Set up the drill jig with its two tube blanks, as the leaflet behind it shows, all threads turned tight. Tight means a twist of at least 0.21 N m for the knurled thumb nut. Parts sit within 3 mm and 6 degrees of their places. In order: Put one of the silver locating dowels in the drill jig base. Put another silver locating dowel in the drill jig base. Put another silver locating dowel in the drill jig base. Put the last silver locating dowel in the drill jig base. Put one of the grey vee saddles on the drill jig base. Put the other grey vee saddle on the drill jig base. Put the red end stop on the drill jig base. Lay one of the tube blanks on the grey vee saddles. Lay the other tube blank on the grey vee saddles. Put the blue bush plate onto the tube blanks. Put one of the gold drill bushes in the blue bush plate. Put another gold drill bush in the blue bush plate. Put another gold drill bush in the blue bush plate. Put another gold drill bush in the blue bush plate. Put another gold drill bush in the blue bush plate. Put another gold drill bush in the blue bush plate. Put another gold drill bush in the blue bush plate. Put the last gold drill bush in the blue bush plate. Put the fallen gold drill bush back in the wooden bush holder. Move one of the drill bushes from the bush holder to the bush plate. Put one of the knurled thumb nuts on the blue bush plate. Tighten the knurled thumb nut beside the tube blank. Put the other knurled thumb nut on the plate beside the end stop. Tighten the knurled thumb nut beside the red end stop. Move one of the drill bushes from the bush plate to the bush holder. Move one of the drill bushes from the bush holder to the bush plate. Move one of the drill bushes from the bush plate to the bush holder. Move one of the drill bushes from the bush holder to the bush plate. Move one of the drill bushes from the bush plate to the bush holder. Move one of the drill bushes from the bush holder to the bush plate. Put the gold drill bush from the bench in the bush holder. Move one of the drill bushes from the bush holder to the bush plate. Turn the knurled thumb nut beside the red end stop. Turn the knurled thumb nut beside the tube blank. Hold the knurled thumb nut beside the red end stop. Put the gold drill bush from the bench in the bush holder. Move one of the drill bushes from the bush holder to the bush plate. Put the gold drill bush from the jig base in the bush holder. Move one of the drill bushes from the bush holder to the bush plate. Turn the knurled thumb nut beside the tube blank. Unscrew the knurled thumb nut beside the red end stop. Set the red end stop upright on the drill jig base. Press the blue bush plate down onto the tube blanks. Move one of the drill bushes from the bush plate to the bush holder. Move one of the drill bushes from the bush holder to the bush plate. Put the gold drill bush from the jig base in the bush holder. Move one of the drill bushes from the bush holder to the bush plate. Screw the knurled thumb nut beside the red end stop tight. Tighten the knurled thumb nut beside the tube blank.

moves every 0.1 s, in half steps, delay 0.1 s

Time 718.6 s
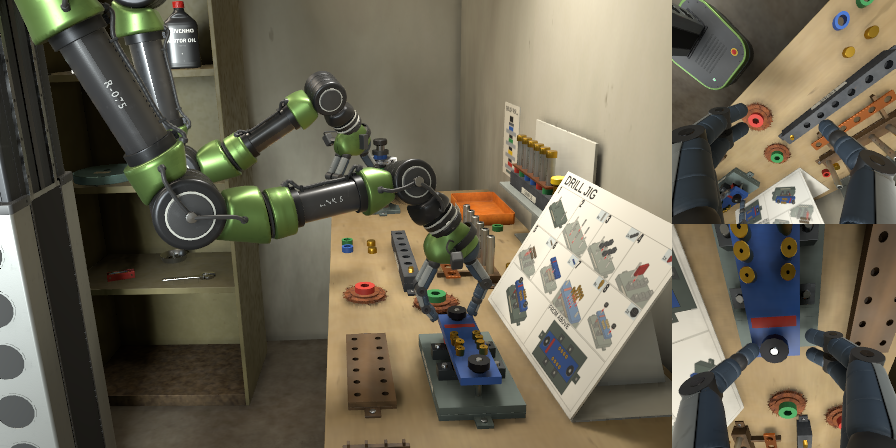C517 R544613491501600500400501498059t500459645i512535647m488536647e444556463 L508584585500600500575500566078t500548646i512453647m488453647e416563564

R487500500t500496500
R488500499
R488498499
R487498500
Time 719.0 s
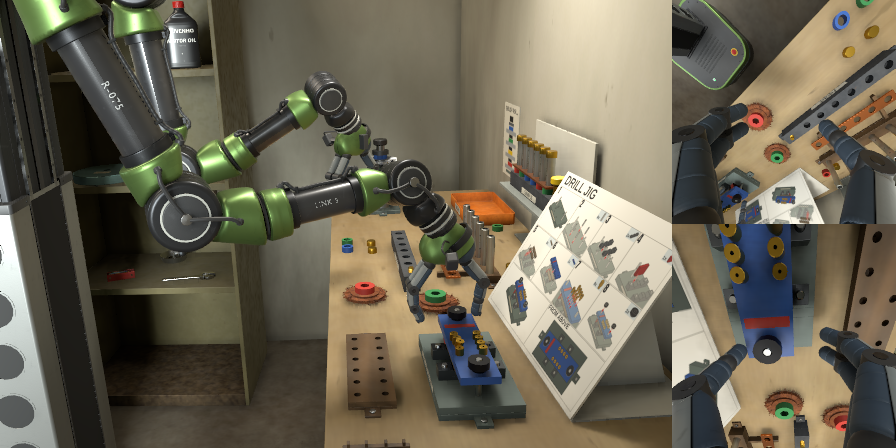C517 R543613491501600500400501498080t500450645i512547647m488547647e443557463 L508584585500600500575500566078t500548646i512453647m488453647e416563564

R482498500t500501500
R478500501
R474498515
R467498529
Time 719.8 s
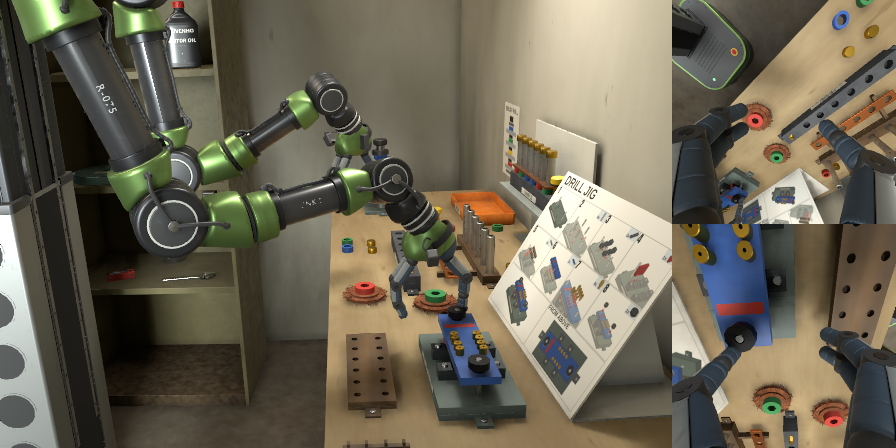C517 R535613496501600501400501497087t500443645i512547647m488547647e437559463 L508584585500600500575500566078t500548646i512453647m488453647e416563564

R473500442t500514501
R502502428t500510500
R532502445
R552500473t500498500
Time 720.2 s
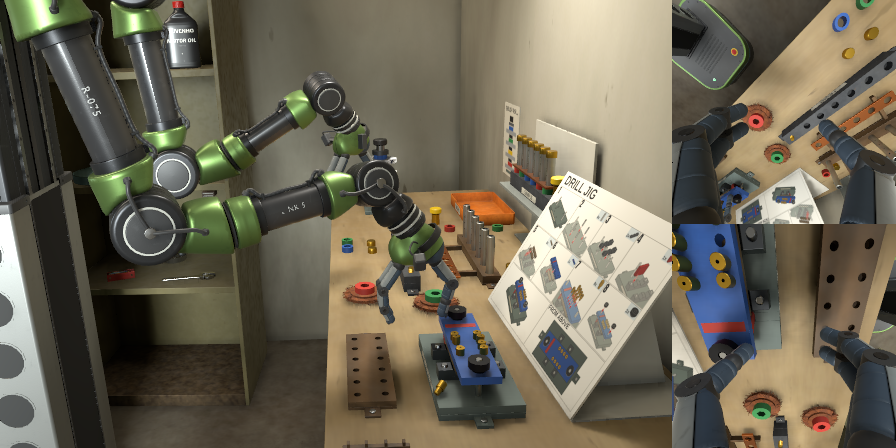C517 R531613489501600500400501497073t500457646i512547647m488547647e431561460 L507583585501600500575500566078t500548646i512453647m488453647e416563564

R552498511t500495500
R541496536t500493500
R517496554t500490500
R491496566t500491500
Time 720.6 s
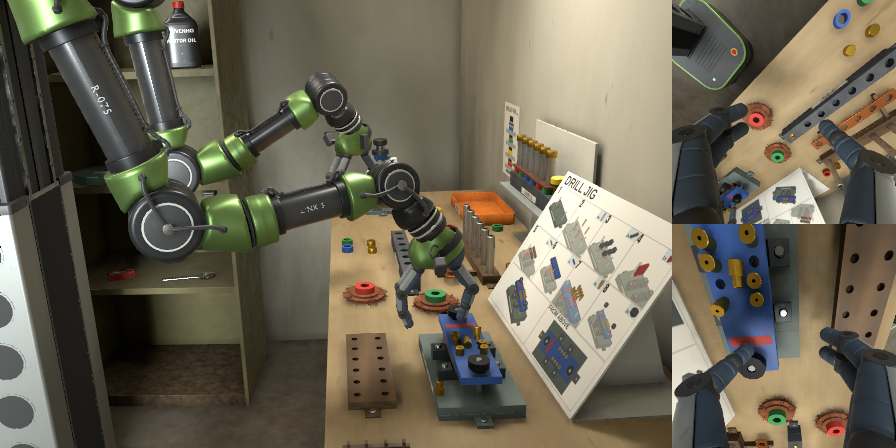C517 R538613487500600500400500499076t500454646i512547647m488547647e437559461 L508583584500600500575500566078t500548646i512453647m488453647e416563563

R463496553t500498500
R443498529t500503500
R440498495t500506501
R451498466t500510501
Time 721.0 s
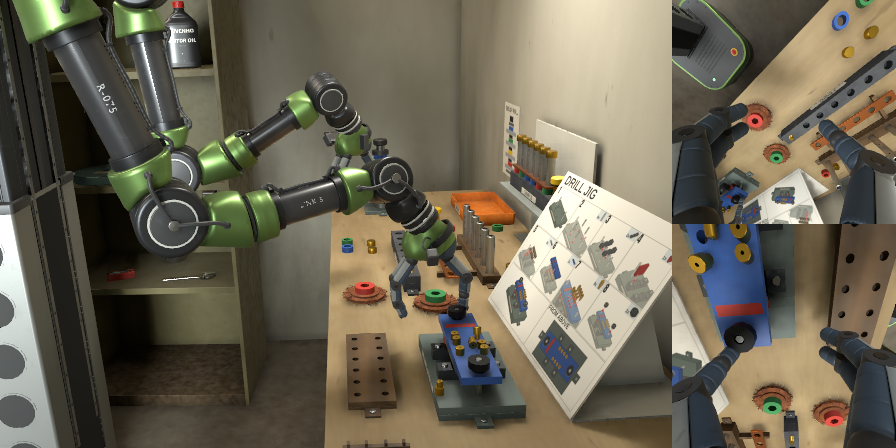C517 R535612496501600500400501498089t500441644i512547647m488547647e437559463 L508584585500600500575500566078t500548646i512453647m488453647e416563564

R473500442t500513501
R500500429t500513501
R529502435t500506500
R551502467t500499500
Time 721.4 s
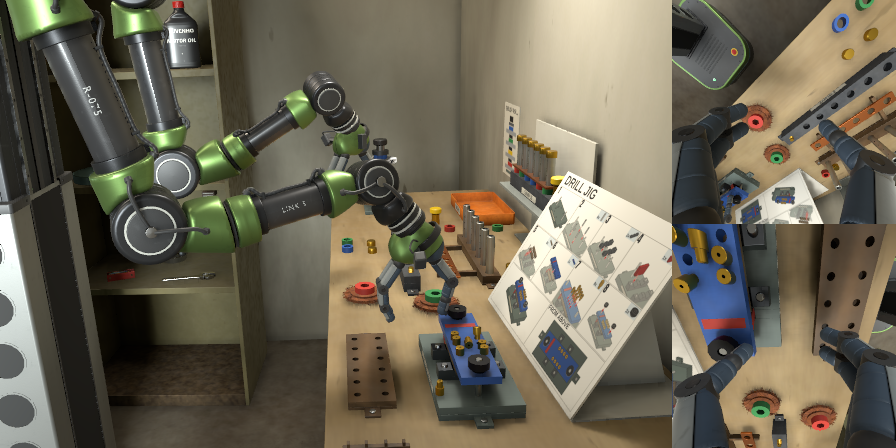C517 R530612490501600500400501496072t500458646i512547647m488547647e431561460 L507583585501600500575500566078t500548646i512453647m488453647e416563564

R554500506t500496500
R547498533t500495500
R534496539t500493500
R525496535t500492500
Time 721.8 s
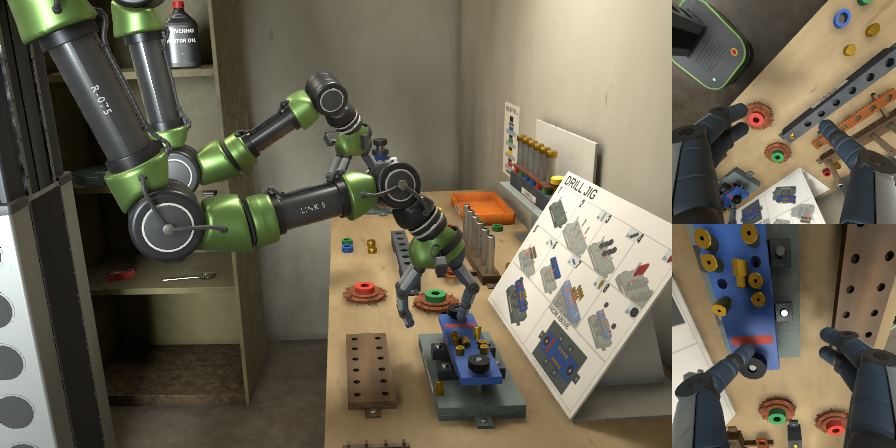C517 R539613487500600500400500499074t500456646i512547647m488547647e437559461 L508583584500600500575500566078t500548646i512453647m488453647e416563563

Rt500497500
hold
R501498502t500501500
hold
